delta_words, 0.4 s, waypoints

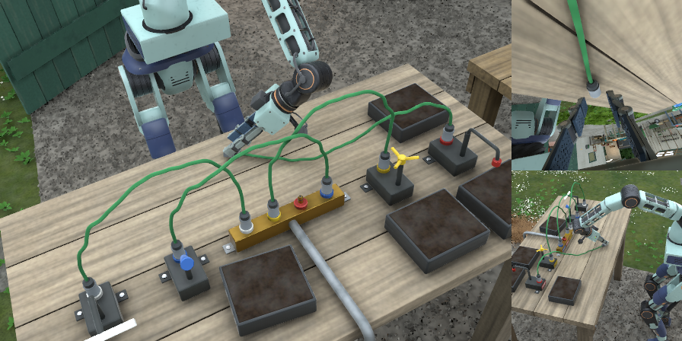R -130 849 953, -70 71 11, -17 -1 -99, 41. Base. Camera 900, -6 71 71, 100 9 0

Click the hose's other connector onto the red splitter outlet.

R down 24 away 1 cw 2
